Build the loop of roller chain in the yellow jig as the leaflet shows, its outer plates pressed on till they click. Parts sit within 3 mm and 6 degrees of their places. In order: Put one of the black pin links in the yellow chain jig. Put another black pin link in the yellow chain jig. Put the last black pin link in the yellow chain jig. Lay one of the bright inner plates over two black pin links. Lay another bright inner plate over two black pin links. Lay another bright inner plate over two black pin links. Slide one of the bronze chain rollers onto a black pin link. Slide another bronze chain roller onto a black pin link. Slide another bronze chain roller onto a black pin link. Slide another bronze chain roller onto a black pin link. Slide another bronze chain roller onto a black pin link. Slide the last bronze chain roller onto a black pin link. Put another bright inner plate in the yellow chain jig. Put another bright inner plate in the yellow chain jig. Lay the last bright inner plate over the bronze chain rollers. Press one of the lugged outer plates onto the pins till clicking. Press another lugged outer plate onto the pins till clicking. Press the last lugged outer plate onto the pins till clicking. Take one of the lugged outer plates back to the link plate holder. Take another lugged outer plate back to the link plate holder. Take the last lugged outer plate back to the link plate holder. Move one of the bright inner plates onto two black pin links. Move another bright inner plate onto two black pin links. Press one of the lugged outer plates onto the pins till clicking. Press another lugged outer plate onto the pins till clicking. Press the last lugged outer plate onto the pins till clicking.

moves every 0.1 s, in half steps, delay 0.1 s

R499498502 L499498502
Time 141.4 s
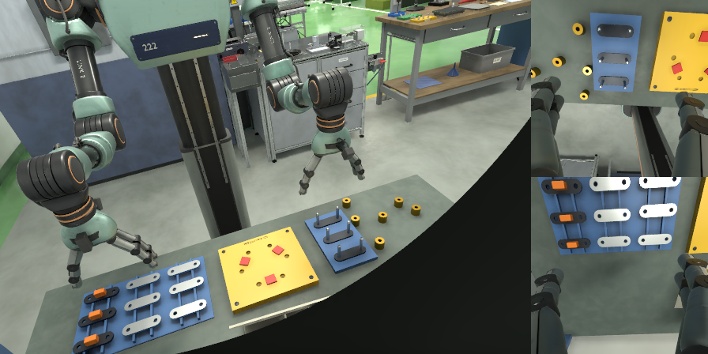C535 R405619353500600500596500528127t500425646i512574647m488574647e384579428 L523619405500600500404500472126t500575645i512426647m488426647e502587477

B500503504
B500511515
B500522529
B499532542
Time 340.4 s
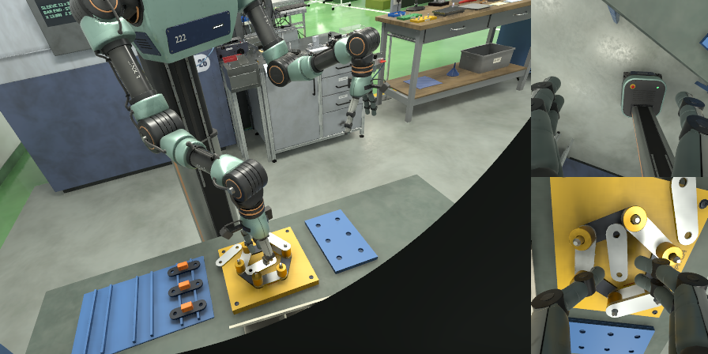C535 R474655384499600502450498587034t500474646i512525646m488525646e417587439 L559619480500600500431500427126t500575645i512426647m488426647e505587531

R497534501
R499524502
R499516502500500500500
R499510502
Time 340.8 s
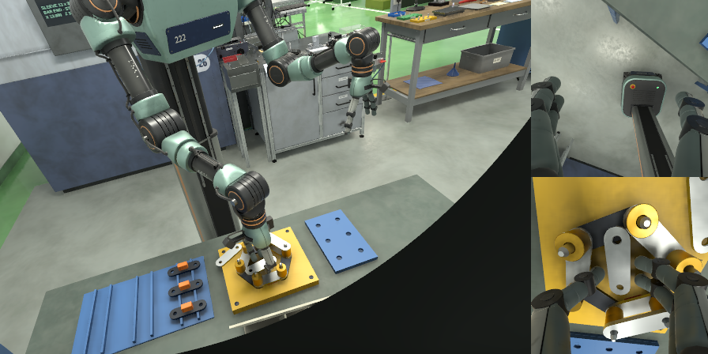C535 R474663384499600501450498587034t500474646i512525646m488525646e418586438 L559619480500600500431500427126t500575645i512426647m488426647e505587531

Rt500499500
hold
hold
R498504503t500503500i500496500m500496500
Rt500509500i500490500m500490500
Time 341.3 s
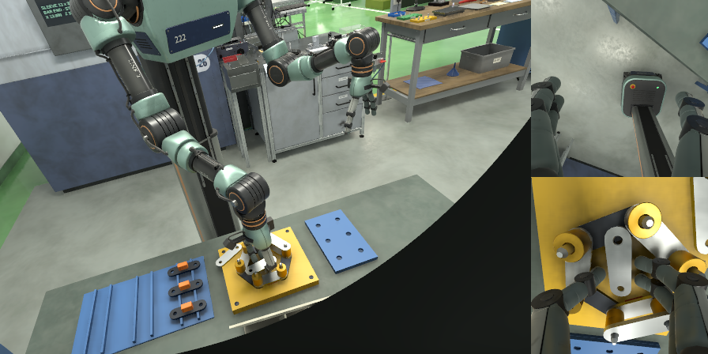C535 R474663384499600501450499586033t500475645i512525646m488525646e419586438 L559619480500600500431500427126t500575645i512426647m488426647e505587531

Rt500503500i500498500m500498500
Rt500506499i500496499m500496499
Rt500509497i500494498m500494498
R495500504
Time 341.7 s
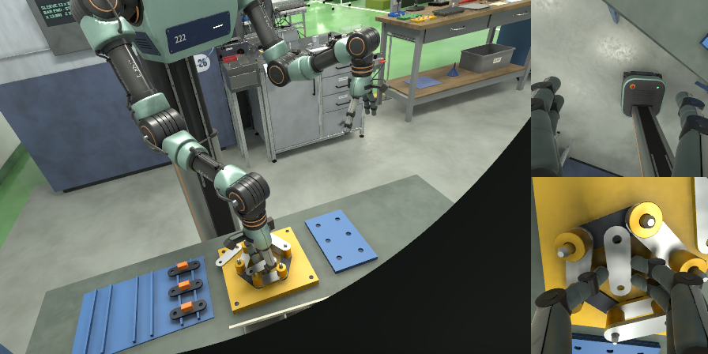C535 R474663384500600501450499586025t500479645i512520646m488520646e419586438 L559619480500600500431500427126t500575645i512426647m488426647e505587531

R495494504i500493498
R498488503
R501484503
R499488504t500501500i500498500m500499500
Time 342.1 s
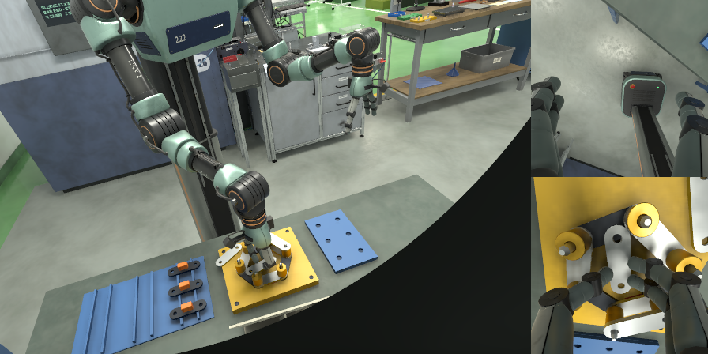C535 R474661384499600501450498586013t500486643i512516645m488516645e418586438 L559619480500600500431500427126t500575645i512426647m488426647e505587531

Rt500500501i500499501m500499501
Rt500501500i500499500m500498500
Rt500498502i500500501m500500501
Rt500499501
Rt500493502i500505501m500505501
R499484502t500486501i500512501m500512501
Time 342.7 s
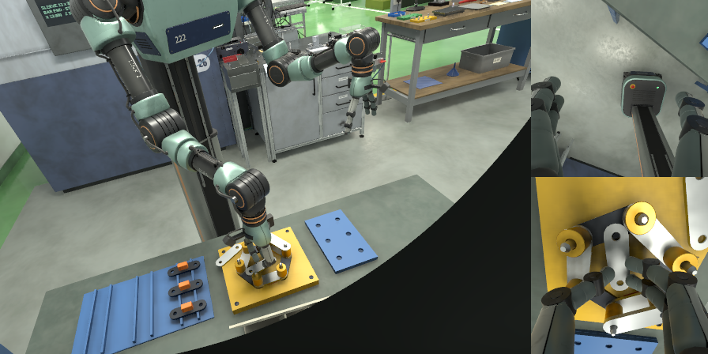C535 R474661385499600501450498586012t500486644i512514645m488514646e418586438 L559619480500600500431500427126t500575645i512426647m488426647e505587531

R499466502t500479501i500520501m500520501
R496454502t500474500i500526500m500525500
R496448502t500473500i500528500m500528500
R494456498500504500500t500475500i500526500m500526500
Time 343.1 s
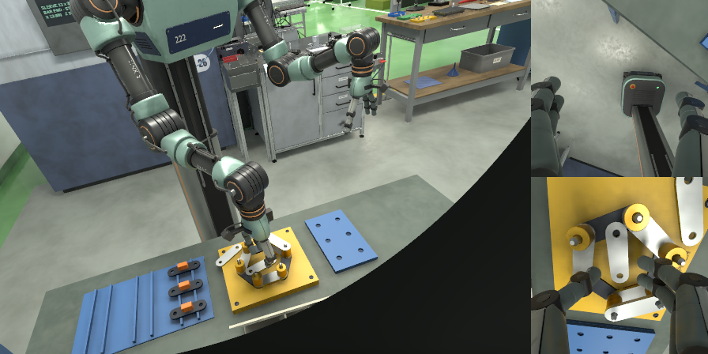C535 R474655385499600501450499586049t500466646i512532647m488532647e417587439 L559619480500600500431500427126t500575645i512426647m488426647e505587531

R491474496500512500500
R488490497500526500500
R489496495500542500500
R488498497499548502500
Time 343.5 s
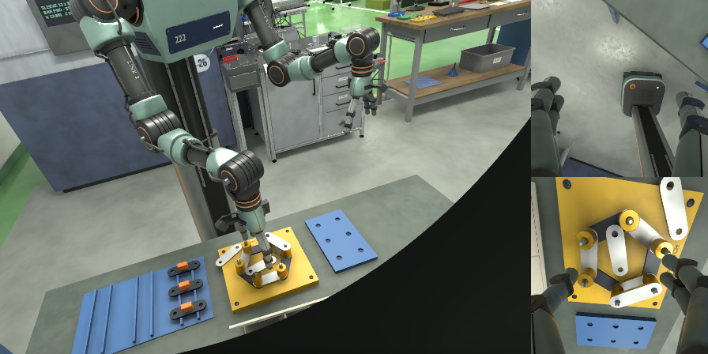C535 R473648384500600501459499591098t500442646i512557647m488557647e416587439 L559619480500600500431500427126t500575645i512426647m488426647e505587531

R488498497499550502500
R489498498500550500500
R489498498500550500500
R489498498500552500500
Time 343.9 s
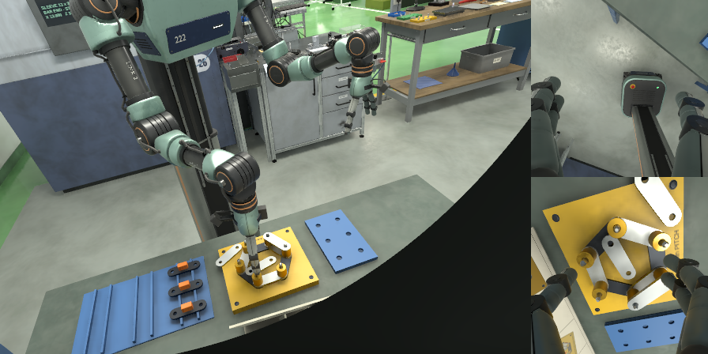C535 R470648383499600501496499600100t500441646i512558647m488557647e414588438 L559619480500600500431500427126t500575645i512426647m488426647e505587531

R489500498500550500500
R491500496498550499500
R491498496498550499500
R489498498500548500500
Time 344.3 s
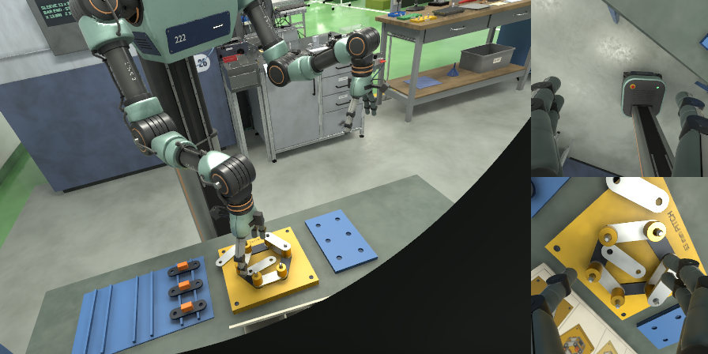C535 R469649382500600501530499596100t500441646i512558647m488557647e412588438 L559619480500600500431500427126t500575645i512426647m488426647e505587531

R489500498499550502500
R489500498499552502500
R489500498498550499500
R493498500498534499500
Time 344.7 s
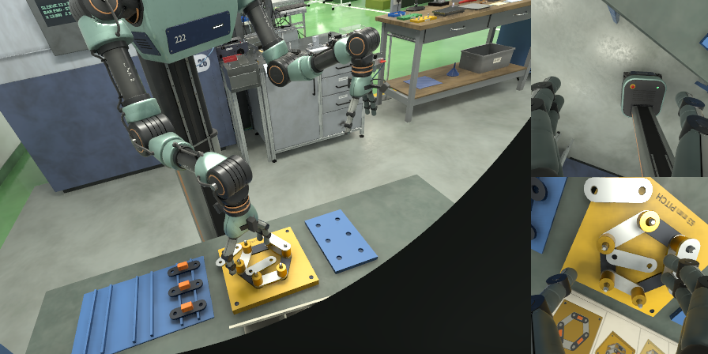C535 R467649381499600500567500574100t500441646i512558647m488557647e410588437 L559619480500600500431500427126t500575645i512426647m488426647e505587531

R496498499500514500500
hold
hold
hold
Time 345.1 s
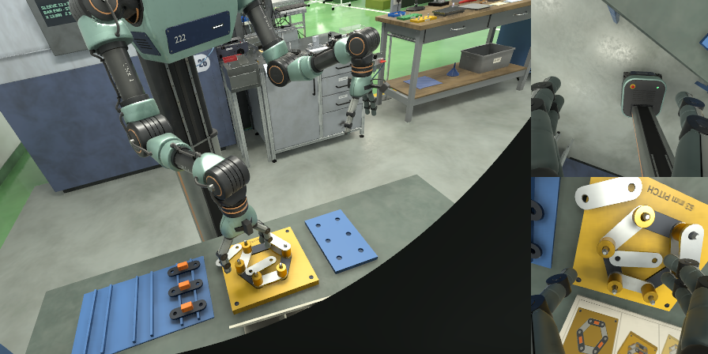C535 R466649381500600500578500563100t500441646i512558647m488557647e410588437 L559619480500600500431500427126t500575645i512426647m488426647e505587531

hold
R499512502
R501528503
R501540503
R499544502
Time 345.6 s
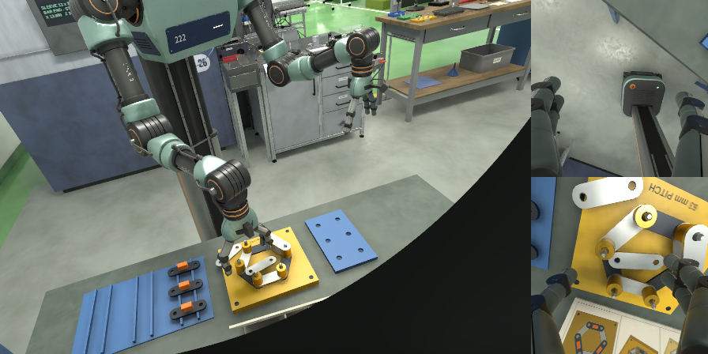C535 R466652381500600500578500563100t500441646i512558647m488557647e410588437 L559619480500600500431500427126t500575645i512426647m488426647e505587531

R499536502
R499524502
R499514502
R499510502
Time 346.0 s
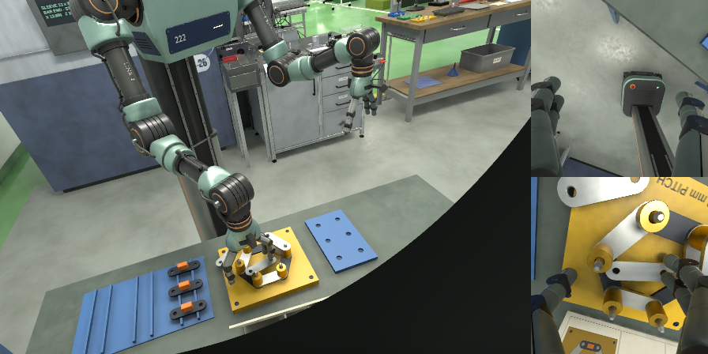C535 R466660381500600500578500563100t500441646i512558647m488558647e411588437 L559619480500600500431500427126t500575645i512426647m488426647e505587531

R492504497
R483502493
R478500490m500499500
R477500487m500497500
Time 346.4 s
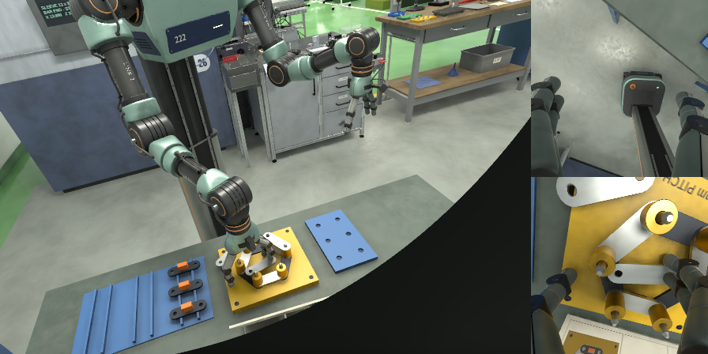C535 R465662380500600500578499563101t500441646i512558647m488560647e411588436 L559619480500600500431500427126t500575645i512426647m488426647e505587531

R476500489
R476500489m500495500
R478500490
R481498492m500494501
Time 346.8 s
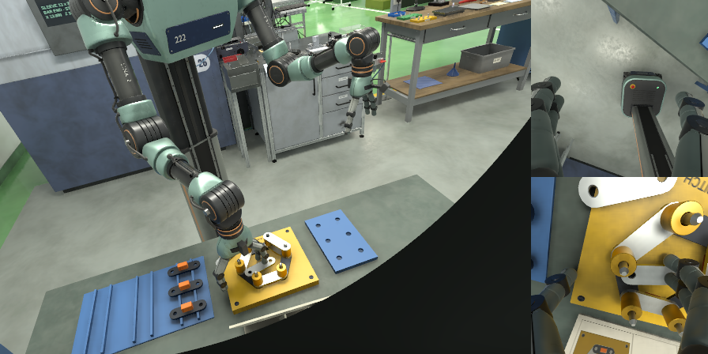C535 R461662377501600500578499563102t500441646i512558647m488561646e407588435 L559619480500600500431500427126t500575645i512426647m488426647e505587531

R486492496
R496484499m500495501
R513476506m500499501
R527476510m500502500
